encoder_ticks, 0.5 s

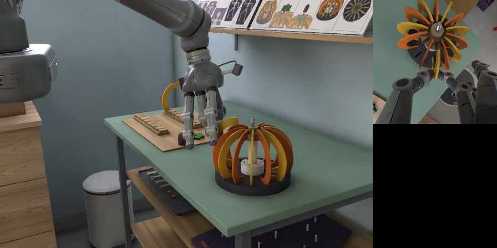R joints -75 75 -70 120 64 58 76, 526 76 115, 14 -25 -96, -65 -76 10, 0, tips 0 -12 175, 30 95 176, 0 10 178, -30 95 176. Torso joints 866. Base. Camera 232 -800 414, 23 93 -29, 97 -25 -3
1194,2896,1251,3418,2771,2707,2916,0,0,-12,175,30,95,176,0,10,178,-30,95,176,866,0,0,2048

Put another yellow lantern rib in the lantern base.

1187,2908,1254,3420,2783,2710,2916,0,0,-6,173,30,95,177,0,0,173,-30,95,176,866,0,0,2048
